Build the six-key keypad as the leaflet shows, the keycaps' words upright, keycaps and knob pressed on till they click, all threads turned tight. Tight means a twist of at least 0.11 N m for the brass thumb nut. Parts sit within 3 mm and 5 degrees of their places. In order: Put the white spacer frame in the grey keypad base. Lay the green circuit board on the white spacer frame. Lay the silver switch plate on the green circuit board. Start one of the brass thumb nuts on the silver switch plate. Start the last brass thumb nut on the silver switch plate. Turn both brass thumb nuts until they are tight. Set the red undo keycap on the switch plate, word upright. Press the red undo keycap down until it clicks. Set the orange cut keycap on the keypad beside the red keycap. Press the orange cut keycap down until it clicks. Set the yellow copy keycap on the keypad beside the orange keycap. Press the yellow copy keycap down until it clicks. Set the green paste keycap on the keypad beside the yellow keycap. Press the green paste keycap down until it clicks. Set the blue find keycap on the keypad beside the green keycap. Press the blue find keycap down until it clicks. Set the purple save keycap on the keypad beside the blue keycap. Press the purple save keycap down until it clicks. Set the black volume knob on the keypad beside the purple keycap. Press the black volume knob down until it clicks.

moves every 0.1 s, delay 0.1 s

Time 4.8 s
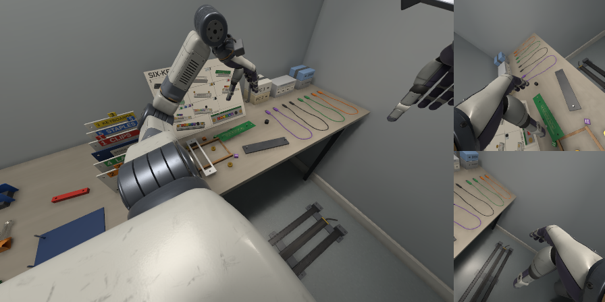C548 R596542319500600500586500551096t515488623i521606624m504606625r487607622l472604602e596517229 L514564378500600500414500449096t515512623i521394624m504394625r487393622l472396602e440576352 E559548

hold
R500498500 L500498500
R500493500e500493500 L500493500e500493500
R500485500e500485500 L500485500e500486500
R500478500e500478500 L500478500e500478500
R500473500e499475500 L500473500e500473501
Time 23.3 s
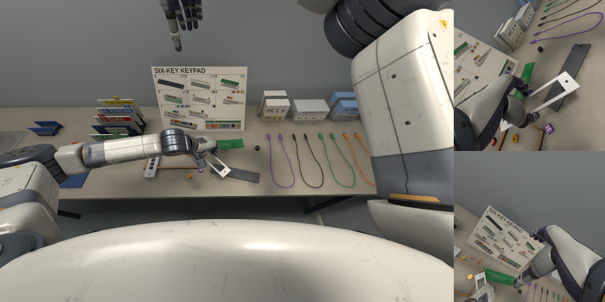C558 R472539361500600500500500600096t515488623i521606624m504606625r487607622l472604602e549513315 L487638329500600499437499422041t515481624i523426625m506426625r490457556l478459551e393587293 E500558

L554499490501471500500
L545500492500476500500e562528514
L534502494500482500500e548518509
L520504496500489500500
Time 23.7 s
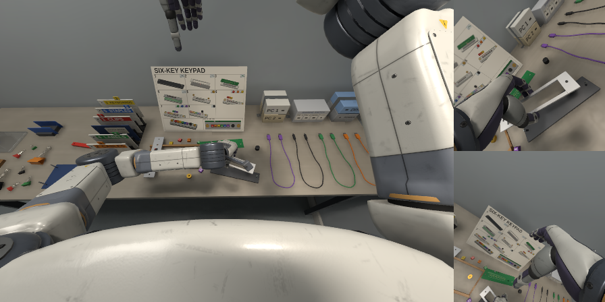C558 R472539361500600500500500600096t515488623i521606624m504606625r487607622l472604602e549513315 L507638325500600500470500405041t515481624i523426625m506426625r490457556l478459551e417599298 E500558

L509505498
hold
L499502500
hold
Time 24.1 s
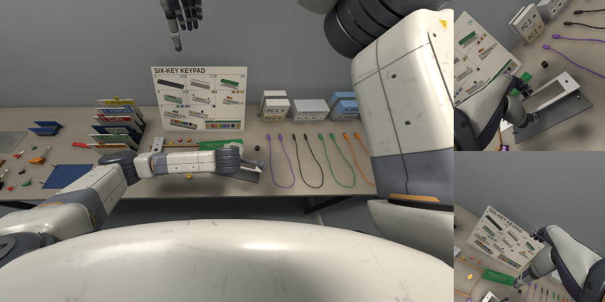C558 R472539361500600500500500600096t515488623i521606624m504606625r487607622l472604602e549513315 L511640324500600500476500403041t515481624i523426625m506426625r490457556l478459551e421601298 E500558

hold
hold
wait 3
L500501497
L499503493
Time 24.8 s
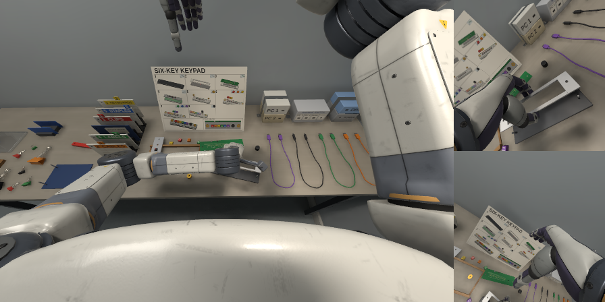C558 R472539361500600500500500600096t515488623i521606624m504606625r487607622l472604602e549513315 L510640324500600500476500403041t515481624i523426625m506426625r490457556l478459551e421601298 E500558

L497507486
L496509483500499499500
L496508484
L497506489
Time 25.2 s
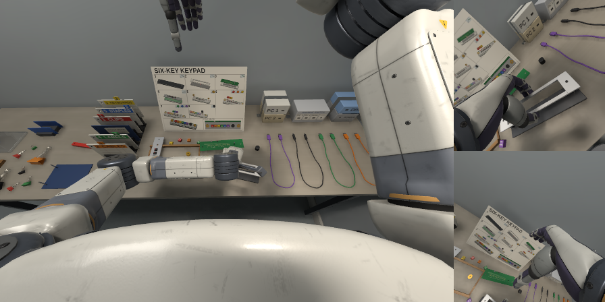C558 R472539361500600500500500600096t515488623i521606624m504606625r487607622l472604602e549513315 L509643319501600500477500403041t515481624i523426625m506426625r490457556l478459551e419604295 E500558

L499505495
L500503499
L500502500
L500502500
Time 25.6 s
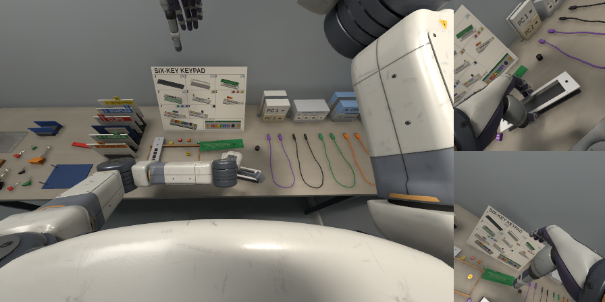C558 R472539361500600500500500600096t515488623i521606624m504606625r487607622l472604602e549513315 L509644317501600500477500403041t515481624i523426625m506426625r490457556l478459551e419604294 E500558

L500503500t500479495m500509498l500499500
hold
hold
L500501500
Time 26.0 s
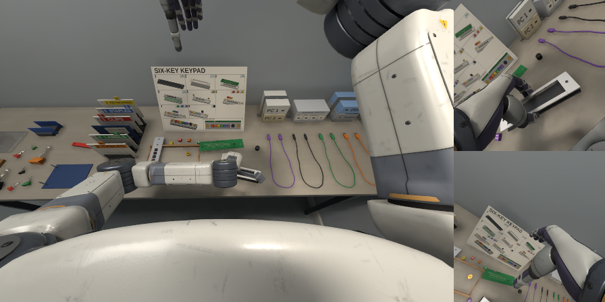C558 R472539361500600500500500600096t515488623i521606624m504606625r487607622l472604602e549513315 L509645317501600500477500403041t514481624i524426625m506425625r490457556l478458551e419605294 E500558

hold
hold
hold
L500502500
L500504500
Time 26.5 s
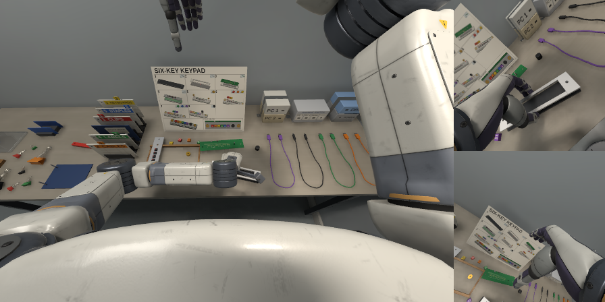C558 R472539361500600500500500600096t515488623i521606624m504606625r487607622l472604602e549513315 L509645317501600500477500403041t514481624i524426625m506425625r490457556l478458551e419605294 E500558

L500507500
L500509500
L500509500
L500507500e500499501
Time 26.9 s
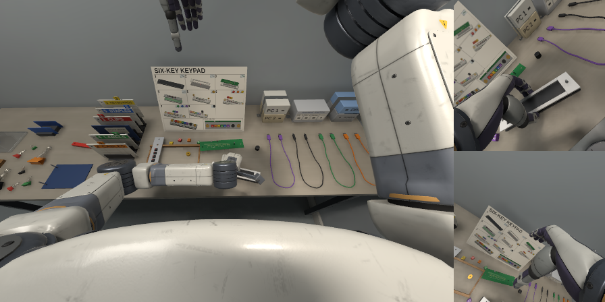C558 R472539361500600500500500600096t515488623i521606624m504606625r487607622l472604602e549513315 L509648317501600500477500403041t514481624i524426625m506425625r490457556l478458551e418606293 E500558

hold
Lt502480496
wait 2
Lt501490498i500506499m500505499
Lt499500500i500500501m500501500
Lt500502500i500498500m500498500
Lt500504500i500496500m500496500
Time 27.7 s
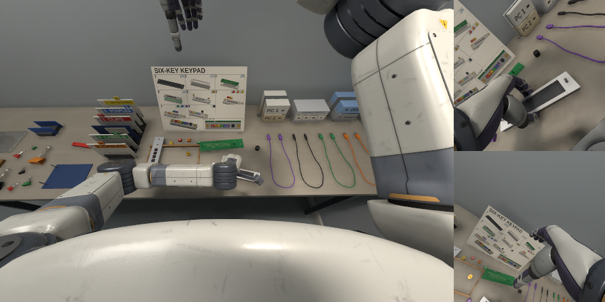C558 R472539361500600500500500600096t515488623i521606624m504606625r487607622l472604602e549513315 L509649317501600500477500403044t514483624i524424626m507424625r490457556l478458551e418605293 E500558

Lt500509500i500490499m500490500r500501502l500501501
Lt500509500r500500504l501502505
Lt500505500i500495500m500495500r500501503l500501503
Lr500502506l501502505
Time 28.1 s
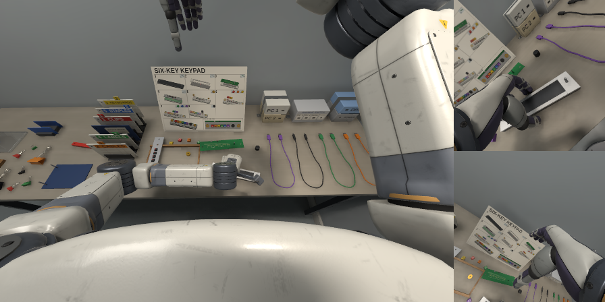C558 R472539361500600500500500600096t515488623i521606624m504606625r487607622l472604602e549513315 L509649317501600500477500403062t514492624i524415625m507415625r490458559l478460554e418605293 E500558

L500498500l500500503
L500493500r500499503
L500485500r500500502l500500502
L500477500r500500502
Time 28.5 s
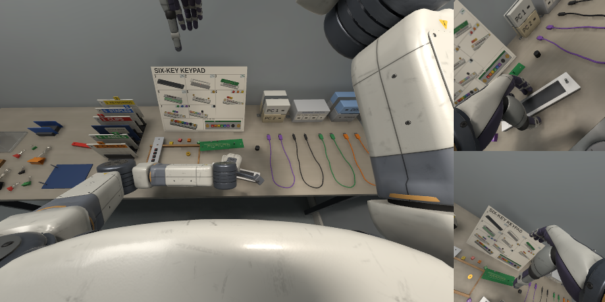C558 R472539361500600500500500600096t515488623i521606624m504606625r487607622l472604602e549513315 L509647317501600500477500403062t514492624i524415626m507415625r490459564l478460558e418605294 E500558

L500475500
L500480500l501500501
L501487500
Ll501501501
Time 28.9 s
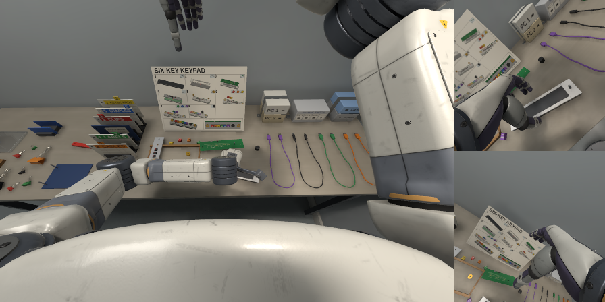C558 R472539361500600500500500600096t515488623i521606624m504606625r487607622l472604602e549513315 L509639317501600500477500403062t514492624i524415626m507415625r490459566l479460559e419603296 E500558

Lr500501501
L500500500
hold
Lt501500500
Lt501502500i499497500m499505498
Lt500508501i496490501m498519490
Lt500515500i494484499m499537470
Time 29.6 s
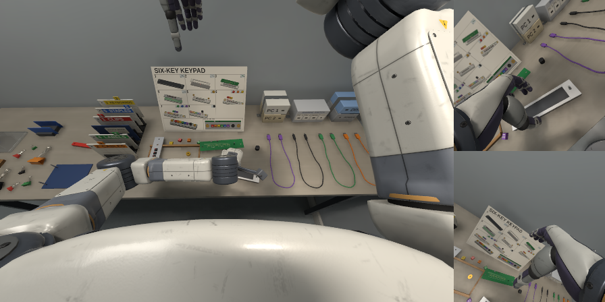C558 R472539361500600500500500600096t515488623i521606624m504606625r487607622l472604602e549513315 L509638317501600500477500403062t515493624i523413626m506419624r490460567l479461560e419603296 E500558

Lt500517499i493484498m500534456
Lt500512498m502519462
hold
hold
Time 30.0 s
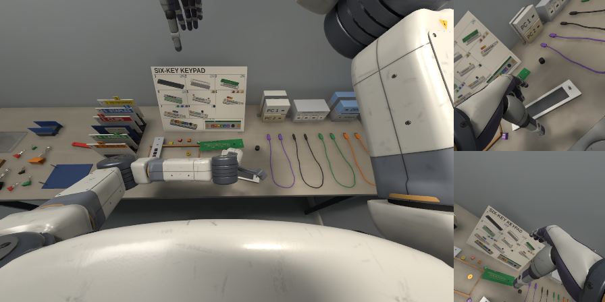C558 R472539361500600500500500600096t515488623i521606624m504606625r487607622l472604602e549513315 L509638317501600500477500403070t515511623i516395624m506457578r490460567l479461560e419603296 E500558

hold
hold
L498500506500498500500t500495501i499510501
L494500514500496500500t500489501i499517499
L489500529500492500500t500486501i500515496e495493505
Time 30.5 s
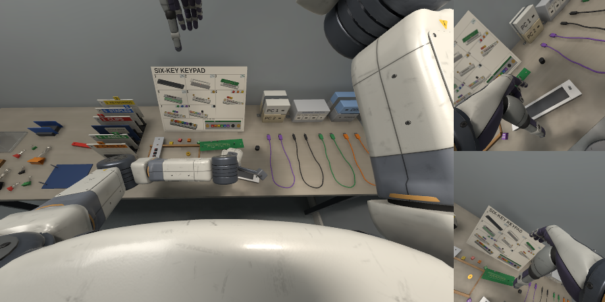C558 R472539361500600500500500600096t515488623i521606624m504606625r487607622l472604602e549513315 L508638318501600500478500402065t515509624i515402625m507457575r490460567l479461560e419603296 E500558

L484500541500489501500t500488497i500509493e495490507
L480500554500486501500t500489492i500505493e496489508
L478502559500484501500t501493497i500503498r500500499e498491507
L478506557500484500500t500494503i501508498m500500498r500499498l500499498e501493507
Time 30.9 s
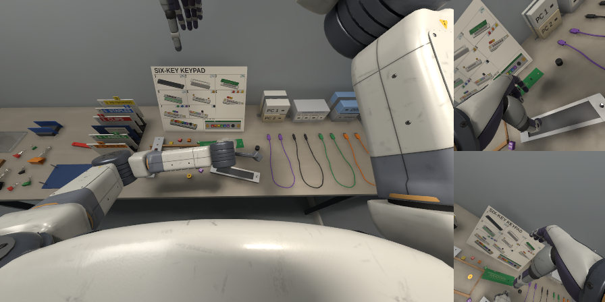C558 R472539361500600500500500600096t515488623i521606624m504606625r487607622l472604602e549513315 L502639335500600500494500400041t515492620i515416617m507457575r490460566l479461560e418599299 E500558

L481509550500486500500t500502501i500500499m500499500r500499500l500499500e503495505
L486510537501490500500t500499495i500498500e504498503
L491507523501494500500t500495496i500502500m500500499r500500499l500500499e504499502
L496504510501497500500t500487497i501511498m500500497r500500497l500500497
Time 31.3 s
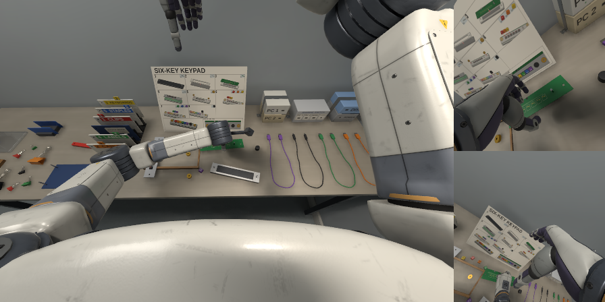C558 R472539361500600500500500600096t515488623i521606624m504606625r487607622l472604602e549513315 L495642353500600500511500401038t516490619i515417617m507456574r490459566l479460560e419597300 E500558

L499501504t501486498i502515496
Lt500505498i500494500m500500502r500501502l500500502
Lt500511497i499488501r500500502l500500502
Lt499511498r500500502
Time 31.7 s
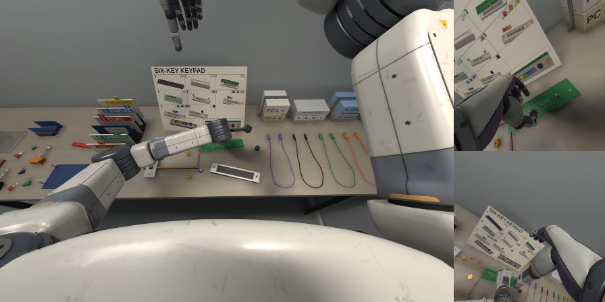C558 R472539361500600500500500600096t515488623i521606624m504606625r487607622l472604602e549513315 L494643355500600500513500401028t516483617i516423616m507456573r490460565l479461558e419597300 E500558

Ll500500501
Lt499501500
hold
hold
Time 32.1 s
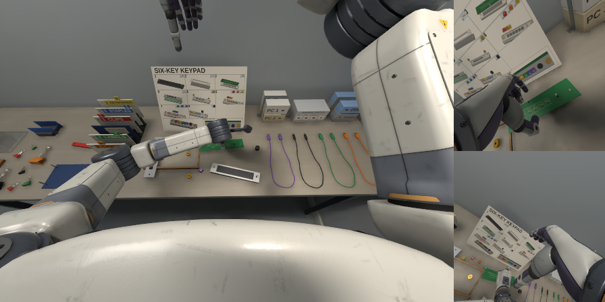C558 R472539361500600500500500600096t515488623i521606624m504606625r487607622l472604602e549513315 L495643355500600500512500401039t515490615i515416616m507456574r490460566l478461560e419597300 E500558

L500503500t501500500
L500506500
L500512500
L500516500
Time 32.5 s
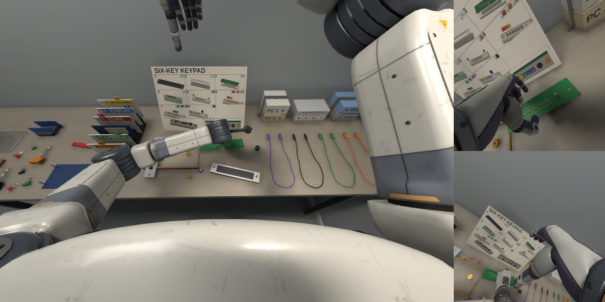C558 R472539361500600500500500600096t515488623i521606624m504606625r487607622l472604602e549513315 L494644355500600500513500401039t515490615i515416616m507456574r490460566l478461560e419598300 E500558

L500520500
L500520500
L500516500
L500509500
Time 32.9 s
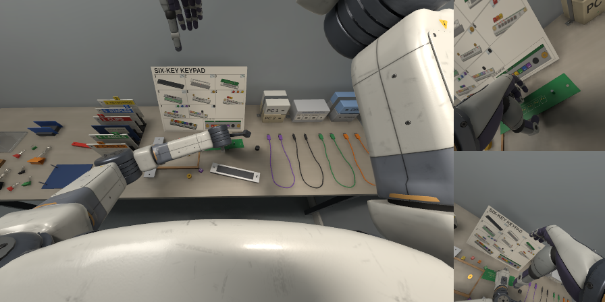C558 R472539361500600500500500600096t515488623i521606624m504606625r487607622l472604602e549513315 L495652355500600500512500401039t515490615i515416616m507456574r490460566l478461560e420601298 E500558

L500504500
hold
hold
hold
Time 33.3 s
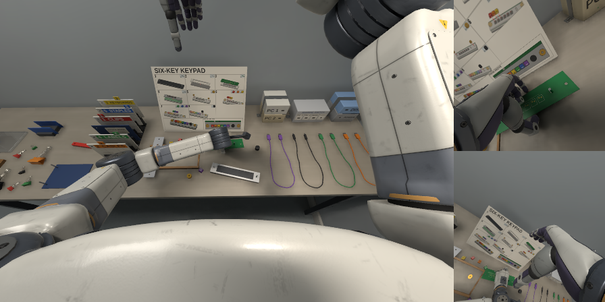C558 R472539361500600500500500600096t515488623i521606624m504606625r487607622l472604602e549513315 L495653355500600500512500401039t515490615i515416616m507456574r490460566l478461560e420601298 E500558

Lt501490492i501512492
Lt502488492
Lt501492495i501506496
Lt499503504i500498503m500500499l501500499
Lt499500504i500502503m500500497r500500497l501500497
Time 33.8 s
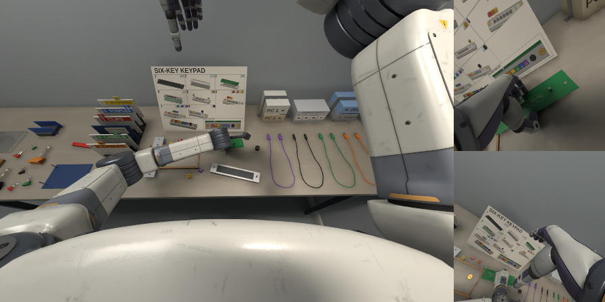C558 R472539361500600500500500600096t515488623i521606624m504606625r487607622l472604602e549513315 L495653355500600500512500401029t517483609i516422610m507456574r490460566l478461560e420601298 E500558

Li500501502
Lt500497499i500502499m500500497r500500497l500500497
Lm500500497r500500497l500500498
Lm500500497l500500498
Li500502499m500500497r500499498l500499498
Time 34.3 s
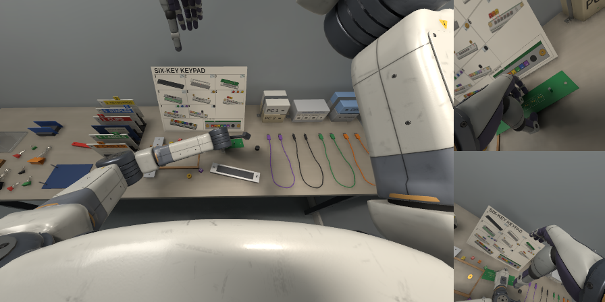C558 R472539361500600500500500600096t515488623i521606624m504606625r487607622l472604602e549513315 L495653355500600500512500401030t516484611i516422611m507456569r490460561l479460555e420601298 E500558

L500501499m500500497r499499498
L500500500l500499499
Lt500498499r500499499
Lr500499499
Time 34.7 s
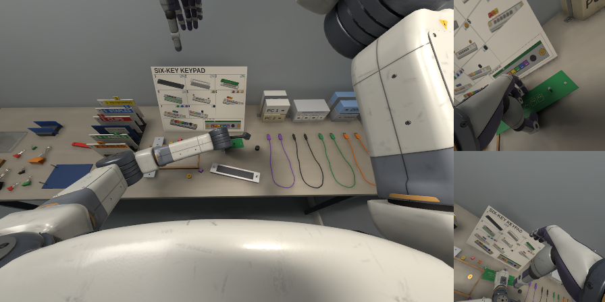C558 R472539361500600500500500600096t515488623i521606624m504606625r487607622l472604602e549513315 L495653355500600500512500401030t516484611i515422611m507456566r490459559l478459554e420601298 E500558

L500499500
hold
hold
Lt500497500i501503499m500499499r500500499l500500499
Li501504499m500499498r500499498l500499498
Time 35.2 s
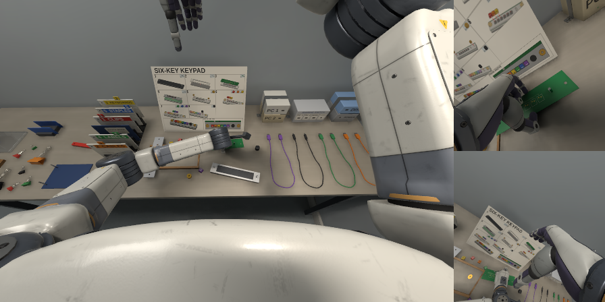C558 R472539361500600500500500600096t515488623i521606624m504606625r487607622l472604602e549513315 L495653355500600500512500401030t516484610i516422611m507456566r490458559l478459553e420601298 E500558

Lt500497499m500499498
Lm500500498r500499498
Ll500500499
L500498500m500500499
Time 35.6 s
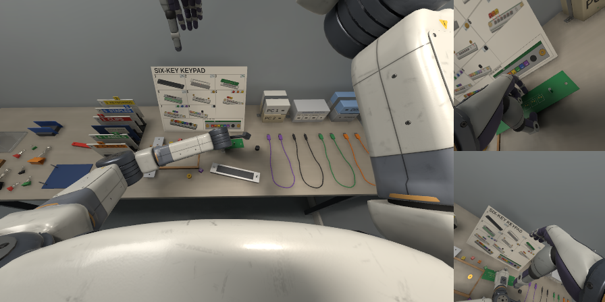C558 R472539361500600500500500600096t515488623i521606624m504606625r487607622l472604602e549513315 L495653355500600500512500401030t516484610i516422611m507455564r490457556l478458552e420601298 E500558

L500496500
L500492500
L500488499e498493505
L501485497
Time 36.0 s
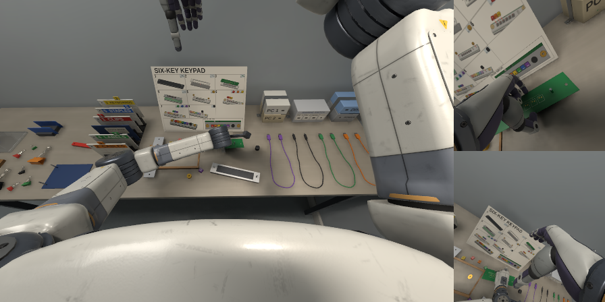C558 R472539361500600500500500600096t515488623i521606624m504606625r487607622l472604602e549513315 L495650355500600500512500401030t516484610i516423611m507455563r490457556l478458551e420600298 E500558

L503483493499502501500
L509483484499506500500
L515483474500510500500
L522485461500513500500
